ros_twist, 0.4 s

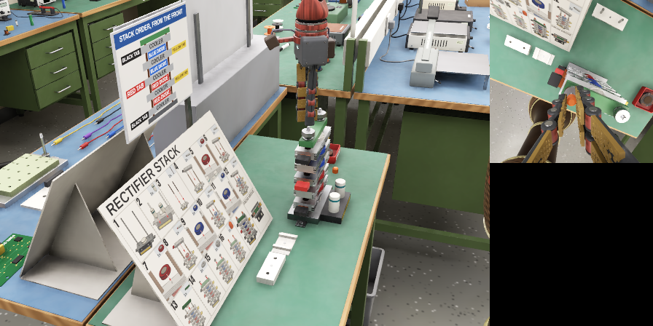R 558 -158 267, -1 0 -100, 13 -99 0, 14. Camera 665 861 703, 3 -88 -48, -100 -2 -2

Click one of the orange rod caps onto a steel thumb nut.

twist: {linear: {x: 0.001, y: 0.001, z: -0.024}, angular: {x: 0.02, y: -0.01, z: 0.02}}
gripper: {position: 0.000}
